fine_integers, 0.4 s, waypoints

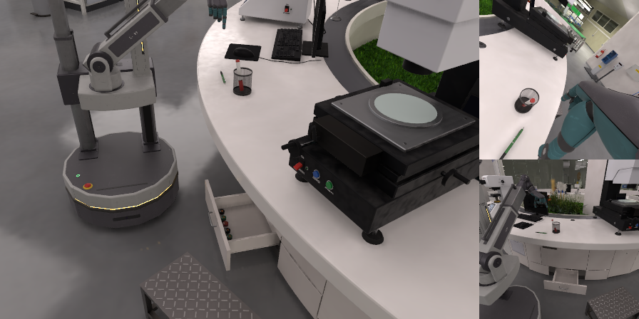R 236 515 1069, 2 2 -100, 100 -3 2, 60, tips 15 -6 122, 15 100 119, 6 37 87, -9 32 79, -18 32 71. Camera 1891 138 1632, -77 22 -60, 25 97 4
23573,51453,106939,-22496,-21847,-464,5966,1505,-614,12209,1525,10044,11949,650,3659,8661,-886,3161,7939,-1813,3199,7098

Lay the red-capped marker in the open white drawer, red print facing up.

25652,50743,103969,-24507,-18517,-3278,3559,1512,1133,12207,1502,8316,12319,653,3651,8644,-881,3125,7830,-1812,3219,7098
